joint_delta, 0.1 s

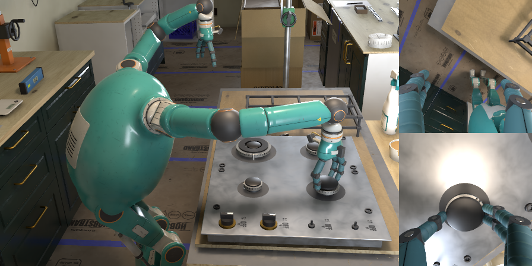R joints 75 110 -53 71 110 -92 -29, 424 -634 94, 1 4 -100, 97 26 2, 63, tips 0 -42 146, 12 38 146, -12 38 147. L joints 120 78 -54 104 -66 115 -29, 446 242 231, 0 1 -100, 0 -100 -1, 126, tips 0 75 145, 12 -74 147, -12 -74 147. Torso joints 387. Base. Camera -376 -1555 868, 35 82 -45, 91 -42 -5

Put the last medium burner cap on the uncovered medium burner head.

R504500505496497491500504t500497500i500503500m500503500 B500500500
